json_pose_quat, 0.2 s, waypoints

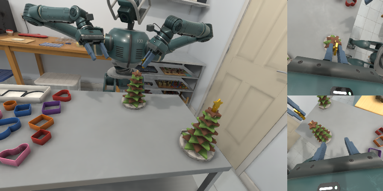R 393 -156 1030, 52 49 -70, 69 -73 0, 60. L 420 46 1023, 6 -50 -86, -99 -12 0, 15. Base. Camera 1021 -86 1205, -84 22 -50, 17 98 15
{"right": {"position": [0.393, -0.156, 1.030], "rotation": [0.141, -0.857, -0.342, -0.359], "gripper": 0.060}, "left": {"position": [0.420, 0.046, 1.023], "rotation": [0.172, 0.723, -0.640, 0.195], "gripper": 0.015}, "base": [0.000, 0.000, 0.000]}

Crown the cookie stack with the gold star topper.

{"left": {"position": [0.419, 0.046, 1.021], "gripper": 0.013}}
